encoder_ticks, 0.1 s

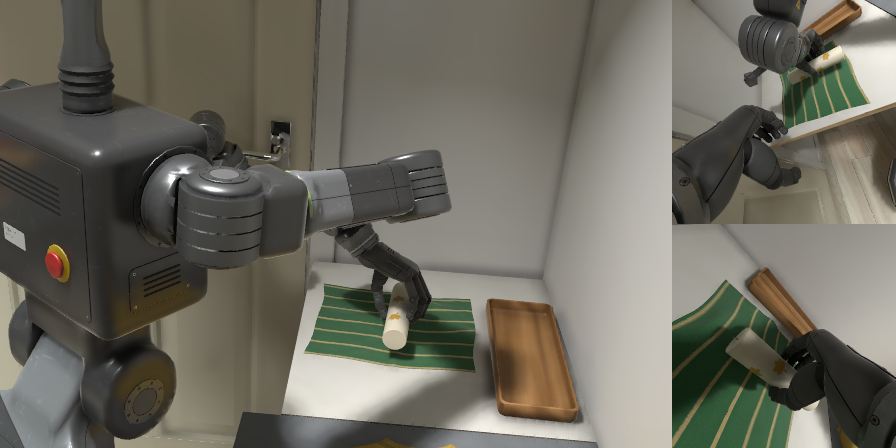R joints 86 10 -119 77 -118 97 -52, 508 -153 50, -10 -22 -97, 53 -84 14, 37, tips 16 19 125, 21 71 126, 4 72 125, -12 70 122, -28 68 109. L joints 28 24 -27 122 39 -92 6, 416 102 144, 0 0 -100, -77 64 0, 55, tips 15 -12 124, 21 -82 126, 4 -82 125, -12 -83 122, -28 -85 109. Torso joints 321. Base. Camera -547 -852 818, 70 57 -43, 65 -76 5
3025,2166,695,2923,711,3148,1462,37,16,19,125,21,71,126,4,72,125,-12,70,122,-28,68,109,2367,2325,1740,3439,2489,997,2115,55,15,-12,124,21,-82,126,4,-82,125,-12,-83,122,-28,-85,109,321,0,0,2048

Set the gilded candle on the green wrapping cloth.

3008,2118,698,2834,706,3124,1420,22,15,40,120,20,58,123,4,68,124,-13,66,121,-28,68,109,2367,2325,1741,3440,2489,997,2115,56,15,-11,124,21,-82,126,4,-83,125,-12,-83,122,-28,-84,109,321,0,0,2048
